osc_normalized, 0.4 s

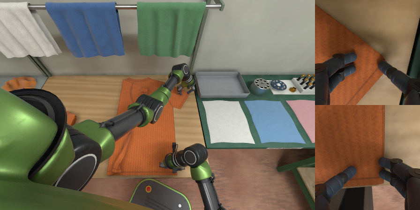R 265 26 817, 0 0 -100, 41 -91 0, 36, tips 0 -27 145, 12 26 146, -12 26 146. L 766 116 819, 10 8 -99, 40 -91 -3, 36, tips 0 26 145, 12 -26 146, -12 -27 146. Base. Head 24 55. Camera 98 29 1583, 52 23 -82, 41 -91 0

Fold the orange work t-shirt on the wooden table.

[-0.008, 0.022, -0.003, 0.000, 0.000, 0.000, 1.00, 0.000, 0.118, -0.046, 0.000, -0.092, -0.027, 0.000, -0.094, -0.027, -0.007, 0.021, -0.005, 0.000, 0.000, 0.000, 1.00, 0.000, -0.103, -0.040, 0.000, 0.093, -0.023, 0.000, 0.084, -0.023, 0.000, 0.000, 0.000, 0.000, 0.000]
